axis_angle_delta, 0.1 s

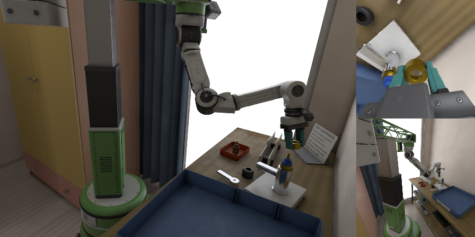R 726 -419 202, 15 -18 -97, 97 19 12, 44. Base. Camera 129 -1162 582, 14 93 -34, 99 -13 5

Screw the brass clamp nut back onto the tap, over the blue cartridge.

position: -2.5 -2.6 3.3; rotation: 0.07 0.31 0.95 17.9; gripper: 3.5
base: 0.0 0.0 0.0
